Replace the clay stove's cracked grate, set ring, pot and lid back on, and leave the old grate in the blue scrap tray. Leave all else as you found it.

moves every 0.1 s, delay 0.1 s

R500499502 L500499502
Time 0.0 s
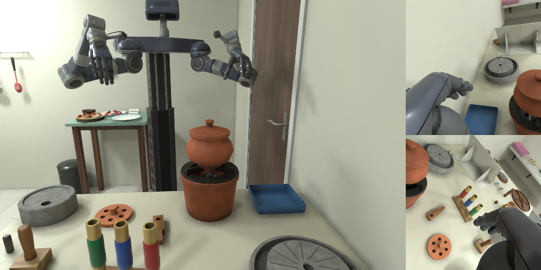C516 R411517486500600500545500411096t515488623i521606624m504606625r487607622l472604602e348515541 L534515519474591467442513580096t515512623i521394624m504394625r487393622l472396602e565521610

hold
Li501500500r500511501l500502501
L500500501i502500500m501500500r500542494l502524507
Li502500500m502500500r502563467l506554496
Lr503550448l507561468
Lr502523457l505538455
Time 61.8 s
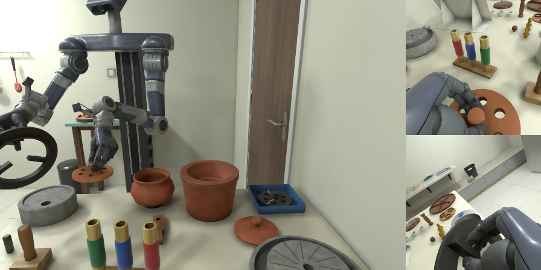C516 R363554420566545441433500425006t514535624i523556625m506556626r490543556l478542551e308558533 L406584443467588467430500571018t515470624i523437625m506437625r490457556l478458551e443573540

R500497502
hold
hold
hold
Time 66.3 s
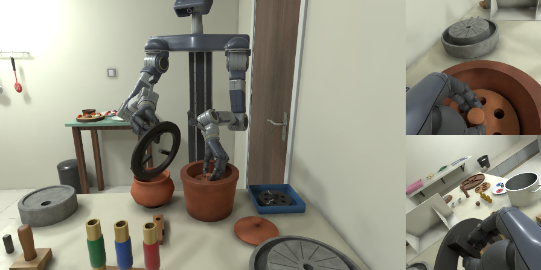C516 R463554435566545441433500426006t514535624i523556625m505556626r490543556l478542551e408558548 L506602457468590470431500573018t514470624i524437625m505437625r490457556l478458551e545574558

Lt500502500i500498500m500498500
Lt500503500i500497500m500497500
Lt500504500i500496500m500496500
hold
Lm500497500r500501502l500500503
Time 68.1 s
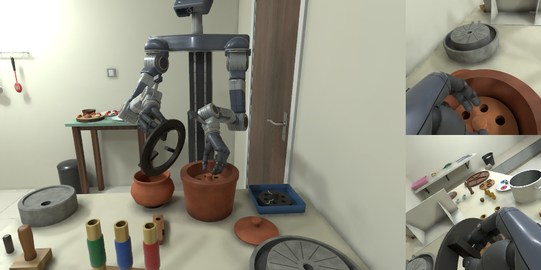C516 R470553442570545445438500422006t514535624i523556625m505556626r490543556l478542551e409561552 L507593457468590470432500573031t515476624i523429625m506430625r490460566l478461559e545574556

R535492541500491500500e503507511 L548492506498511504500t500502500m500499500
R534494539500491500500e505507510 L555499507497512504500t500502500
R530499535500491500500e505507511 L556501507497513504500
R518508522e505507512 L554502506497513503500
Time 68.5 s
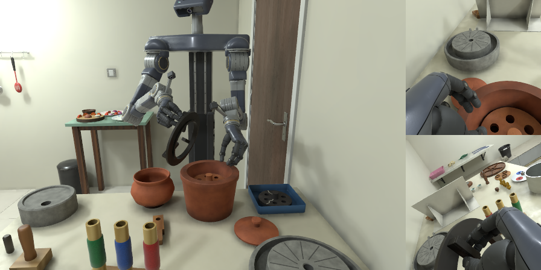C516 R485550460577545454449500414006t514535624i523556625m505556626r490543556l478542551e411564557 L524587459460587473443499582029t515474624i523431625m506430625r490460566l478461559e547575565

R507514508500498501500e504505509 L549501505497512503500
R504512498502499504500e501498494 L537501505498509502500
R508504493504499506500e499490476 L525501504499506501500
R514502491505500509500e500484464 L512500503499503501500
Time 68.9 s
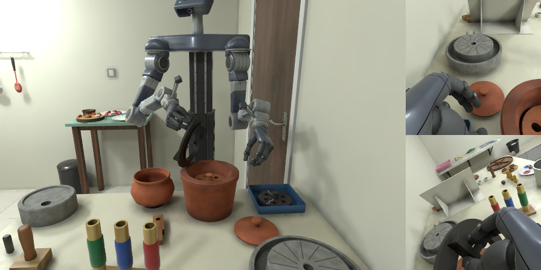C516 R491556465578547459453500412006t514535624i523556625m505556626r490543556l478542551e413566560 L545588461451584477457500590030t515476624i523431625m506430625r490460566l478461559e547575569

R517504490506500512500t505525490i499490496e504480459
R519506489507500513500e509478459 L500499501
R520509489507501512500e514479462
R520511490506501512500e517480466
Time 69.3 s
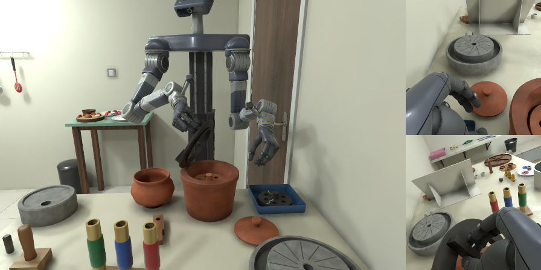C516 R498558460569563464454500411007t515534624i524556625m506556625r490543556l478542551e416558544 L548588462450584478460500592030t515476624i523431625m506430625r490460566l478461559e547575568

R519512490506500512500e519480470
R517514491507500512500e521481474
R516515492507500512500t503525489m500489494e523482477
R515516493506500512500e524483480
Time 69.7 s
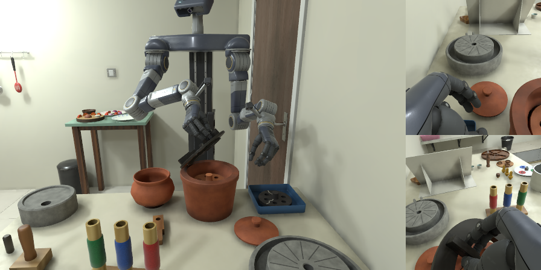C516 R506565455556577470453500412007t516534624i524556625m505555625r490543556l478542551e424550531 L548588462450584478460500592030t515476624i523431625m506430625r490460566l478461559e547575568

R515516493506500512500e525484483
R513518494506500512500e526485486
R512519494506500511500e527486489
R510521495506500511500e528487491
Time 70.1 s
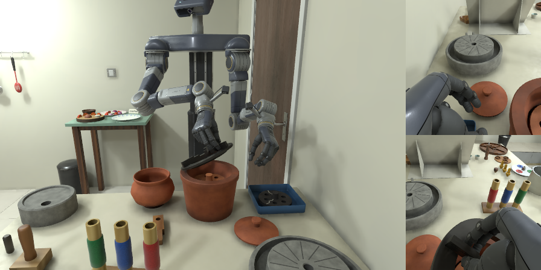C516 R513573452541589478453500412007t516534624i524556625m507555624r490543556l478542551e436543523 L548588462450584478460500592030t515476624i523431625m506430625r490460566l478461559e547576568

R508520496506500511500e528488493
R505516498505500509500e523491496
R503510499503500506500e517493498
R501505500t502526490m499490496e509496499
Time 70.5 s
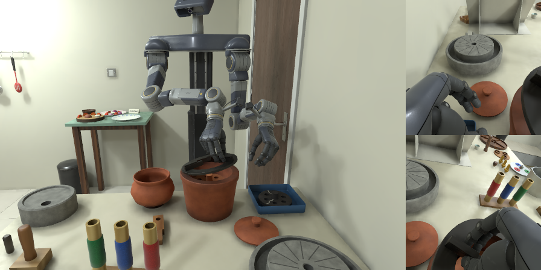C516 R517582450526596486453500412007t516534624i524556625m507555624r490543556l478542551e447538520 L548588462450584478460500592030t515476624i523431625m506430625r490460566l478461559e547576568

R499500501
R498497502500500500500
hold
hold
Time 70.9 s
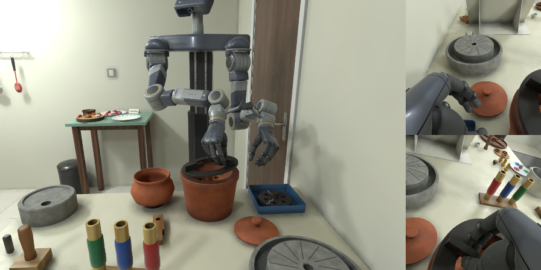C516 R517584450523597488453500412007t516534624i524556625m507555625r490543556l478542551e450537520 L548588462450584478460500592030t515476624i523431625m506430625r490460566l478461559e547575568

R498498501
hold
R497498501
R496497501 L498499502
hold
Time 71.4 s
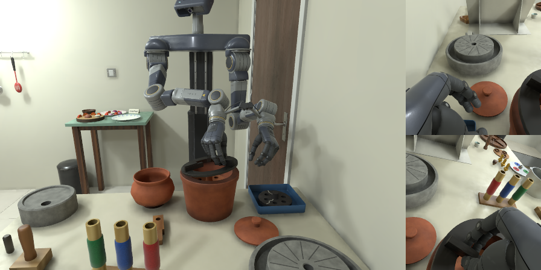C516 R517584449523597488453500412007t516534624i524556625m507555625r490543556l478542551e449537520 L548588462450584478460500592030t515476624i523431625m506430625r490460566l478461559e547575568

hold
L499499501
hold
R500500501t501526489i497489495
R502504500500500500500
R503506499501500502500
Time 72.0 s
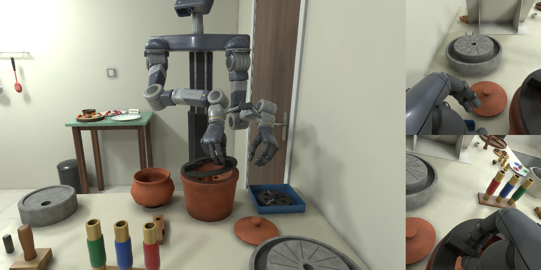C516 R517585449523597488453500412007t516534624i524556625m507555625r490543556l478542551e449537520 L548588462450584478460500592030t515476624i523431625m506430625r490460566l478461559e547575568

R502506499502500503500
R501504500502500503500
R500504501502500504500
R500504501502500504500
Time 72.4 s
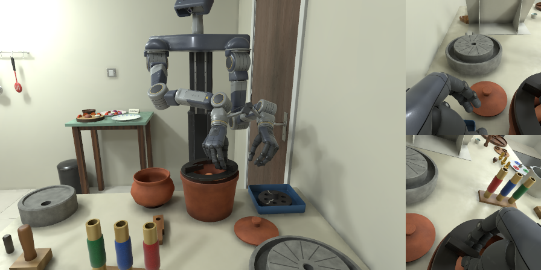C516 R518588448518598491453500412007t515534624i523556625m507555625r490543556l478542551e454536520 L548588462450584478460500592030t515476624i523431625m506430625r490460566l478461559e547575568

R500504502502500504500
R499504502t500516495i499493498m499494498
R499502502500500501500t500503500i500499500m500499500
Rt500499500i500501500m500501500
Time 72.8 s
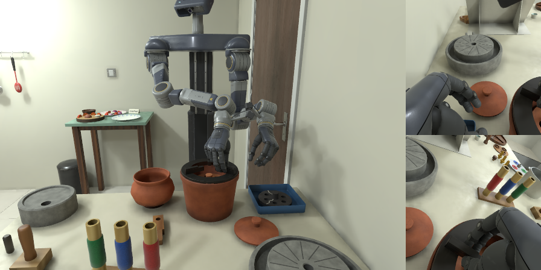C516 R518591448513599493453500412007t515534624i523557625m507555625r490543556l478542551e458534521 L548588462450584478460500592030t515476624i523431625m506430625r490460566l478461559e547575568

Rt500498500i500503500m500502500
Rt500497499i500504499m500503499
Rt500495500i500506500m500507500r500499501l500499501
Rt500496499i500504500r500499502l500500503
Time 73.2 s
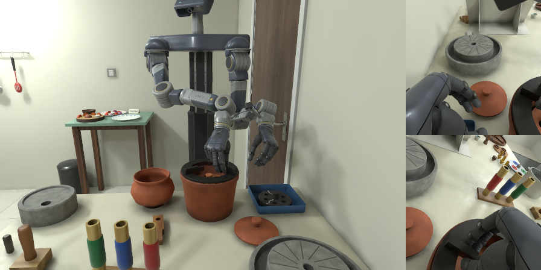C516 R518591448512599493453500412012t515531625i523559625m507558625r490543556l478542551e459534521 L548588462450584478460500592030t515476624i523431625m506430625r490460566l478461559e547575568

Rt500499500r500498506l500499504
Ri500501500r500499504l501497504
Rr500497504l501498505
Rr500498503
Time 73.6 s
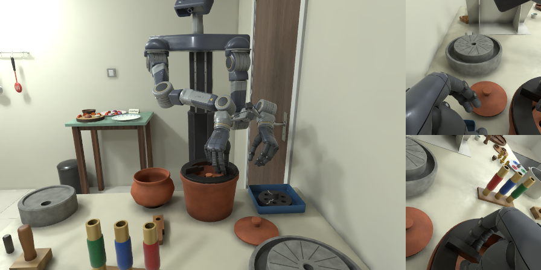C516 R518591449512599493453500412020t515528624i523564625m507564625r490541560l478540555e459534521 L548588462450584478460500592030t515476624i523431625m506430625r490460566l478461559e547575568

R499499501r500499503
Rl500500502
Rr500500502
Rr500501502
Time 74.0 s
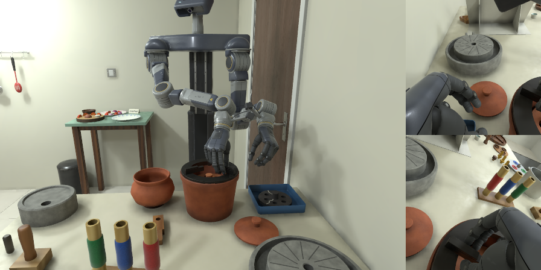C516 R518591448512599493453500412020t515529625i523564625m507564625r490539565l478539560e459534521 L548588462450584478460500592030t515476624i523431625m506430625r490460566l478461559e547575568

Rl501500500
R500499501
hold
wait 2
R499489502t500495500i500505500m500505500 L493490503499503499500
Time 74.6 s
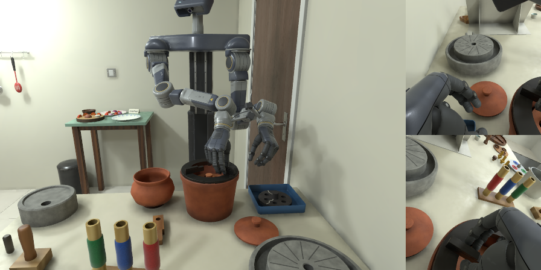C516 R518591448512599493453500412020t515529625i523564625m507564625r490540566l479539560e459534521 L548588462450584478460500592030t515476624i523431625m506430625r490460566l478461559e547575568

R496479502 L484482504499506499500
R482477502499499498500 L470481507498509499500
R466482503497498495500t500499500e453510497 L457486510497511499500
R454490504496497493500e441518504 L448493512496511499500m500501500
